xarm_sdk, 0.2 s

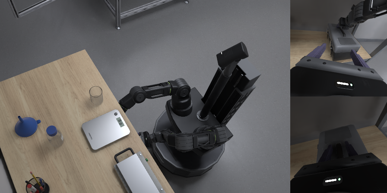R 856 -218 448, 81 0 -59, -1 -100 0, 50. L 516 -90 495, 86 -34 -38, -36 -93 1, 96. Camera 890 469 2283, -32 -40 -86, -85 52 8
right.set_servo_cartesian([856.4, -217.8, 448.4, -179.8, -54.0, -0.5])
right.set_gripper_position(385)
left.set_servo_cartesian([515.7, -89.9, 494.8, 179.2, -67.9, -20.5])
left.set_gripper_position(743)

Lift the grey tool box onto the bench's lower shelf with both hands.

right.set_servo_cartesian([831.4, -218.8, 468.3, -179.8, -54.0, -0.5])
right.set_gripper_position(478)
left.set_servo_cartesian([515.5, -90.0, 495.0, 179.2, -67.9, -20.5])
